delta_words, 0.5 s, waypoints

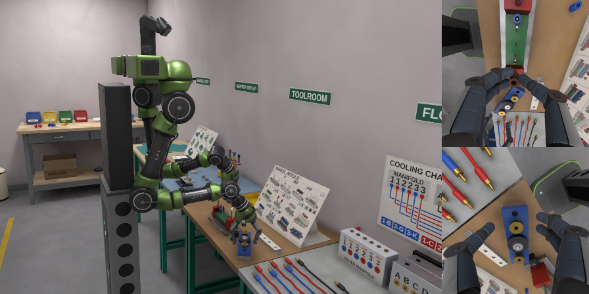R 116 721 1305, 0 100 1, -100 0 8, 69, tips 0 -44 145, 12 42 147, -12 43 147. L 56 640 1568, 0 100 0, 92 0 39, 9, tips 0 13 145, 12 -11 145, -12 -15 147. Base. Camera 1660, 0 24 97, 100 -2 0

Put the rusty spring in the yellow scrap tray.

R right 0 open 1t500499500i500500500m500500500 L right 68 down 1 away 158 ccw 3 close 9t500498499i500500500m500505499 B500500500
